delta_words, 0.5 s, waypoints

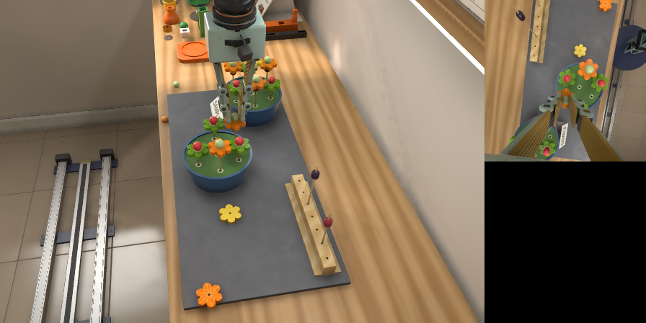R -14 659 826, 0 100 0, -98 0 -17, 21. Camera 1648, 1 71 70, 100 -1 0

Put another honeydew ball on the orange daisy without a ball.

R right 0 tipaway 0 open 15
